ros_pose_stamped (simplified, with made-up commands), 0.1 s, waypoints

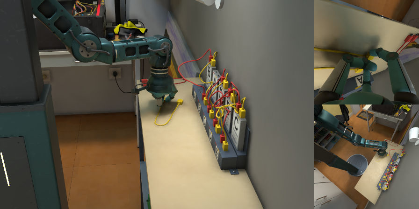R 301 -443 11, 48 -15 -87, 83 -26 50, 18, tips 0 16 118, 15 8 151, -16 9 151. Base. Camera -957 -283 688, 87 -10 -48, -11 -99 0
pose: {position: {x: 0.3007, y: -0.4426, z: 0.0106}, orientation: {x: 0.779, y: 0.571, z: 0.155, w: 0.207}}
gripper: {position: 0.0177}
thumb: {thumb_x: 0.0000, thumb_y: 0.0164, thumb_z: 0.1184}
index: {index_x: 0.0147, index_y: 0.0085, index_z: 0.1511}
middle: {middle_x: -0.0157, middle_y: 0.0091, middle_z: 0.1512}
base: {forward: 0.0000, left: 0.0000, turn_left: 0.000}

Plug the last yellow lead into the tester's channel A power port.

pose: {position: {x: 0.3007, y: -0.4427, z: 0.0121}, orientation: {x: 0.779, y: 0.571, z: 0.155, w: 0.207}}
gripper: {position: 0.0033}
thumb: {thumb_x: 0.0010, thumb_y: 0.0164, thumb_z: 0.1183}
index: {index_x: -0.0072, index_y: -0.0035, index_z: 0.1372}
middle: {middle_x: 0.0056, middle_y: -0.0035, middle_z: 0.1380}
base: {forward: -0.0004, left: 0.0000, turn_left: 0.000}
